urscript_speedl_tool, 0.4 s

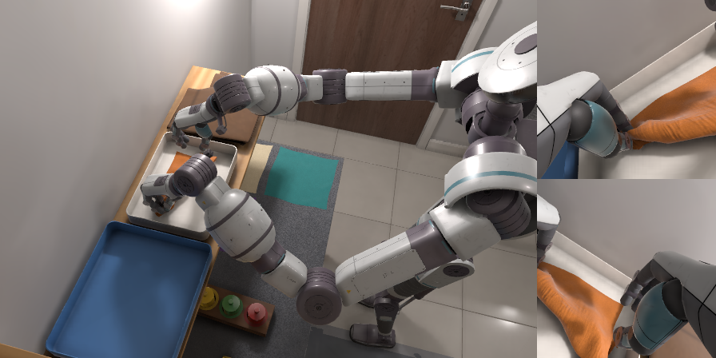R -185 1096 899, -3 100 0, -97 -3 23, 36, tips 21 30 153, 30 86 155, 6 86 155. L -255 1155 717, -2 100 0, 97 2 -24, 0, tips 17 -52 153, 27 -68 155, 5 -64 156. Base. Camera 1522, 3 82 58, 100 -4 0

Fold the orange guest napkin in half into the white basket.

speedl(in_tool([0.000, 0.000, 0.000, 0.00, 0.00, 0.00]), a=5) # right
rq_move(177) # right
set_thumb([0.000, 0.000, 0.000]) # right
set_index([0.000, 0.000, 0.000]) # right
set_middle([0.000, 0.000, 0.000]) # right
speedl(in_tool([-0.002, 0.018, -0.001, 0.00, 0.00, 0.00]), a=5) # left
rq_move(147) # left
set_thumb([-0.005, 0.118, 0.017]) # left
set_index([0.003, -0.104, 0.009]) # left
set_middle([0.002, -0.086, 0.005]) # left
set_base([0.000, 0.000, 0.000])
